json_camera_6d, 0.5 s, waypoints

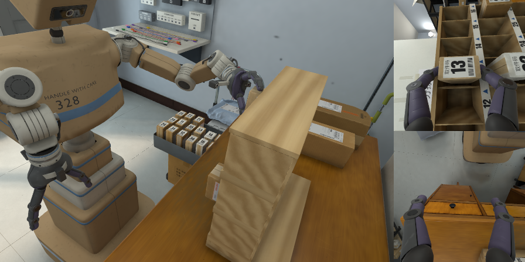R -333 177 582, -9 81 58, 50 -47 73, 126, tips 0 -74 146, 0 74 147. L 152 -75 605, 25 58 -78, -7 81 58, 68, tips 0 43 146, 0 -42 146. Base. Camera 915, 8 -81 -58
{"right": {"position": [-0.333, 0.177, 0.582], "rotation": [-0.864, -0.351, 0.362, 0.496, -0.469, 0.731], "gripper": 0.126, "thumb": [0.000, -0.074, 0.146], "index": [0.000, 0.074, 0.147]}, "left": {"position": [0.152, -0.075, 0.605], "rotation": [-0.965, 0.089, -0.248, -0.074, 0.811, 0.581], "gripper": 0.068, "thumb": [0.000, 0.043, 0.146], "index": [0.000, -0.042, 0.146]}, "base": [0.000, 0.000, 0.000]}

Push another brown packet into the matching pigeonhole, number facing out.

{"right": {"position": [-0.333, 0.177, 0.582], "rotation": [-0.864, -0.350, 0.362, 0.497, -0.469, 0.730], "gripper": 0.126, "thumb": [0.000, -0.074, 0.146], "index": [0.000, 0.074, 0.147]}, "left": {"position": [0.150, -0.076, 0.606], "rotation": [-0.963, 0.093, -0.252, -0.074, 0.811, 0.580], "gripper": 0.085, "thumb": [0.000, 0.051, 0.146], "index": [0.000, -0.050, 0.146]}, "base": [0.000, 0.000, 0.000]}
